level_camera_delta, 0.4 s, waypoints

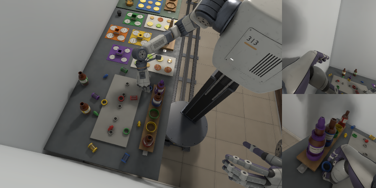R 93 842 473, 30 95 -2, -5 -1 -100, 21, tips 15 22 124, 15 71 125, 6 44 74, -10 40 66, -21 40 59. L 296 446 52, -57 52 63, 82 41 40, 96, tips 15 11 123, 21 -104 125, 4 -104 125, -13 -105 122, -28 -103 103. Base. Camera 860, 4 89 45, 100 -5 0

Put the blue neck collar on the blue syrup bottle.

R500503500500500500482t501511498i501489499m500500497r500500497l500500498 L500500500t500500500i500500500m500500500l500500500 B500500500
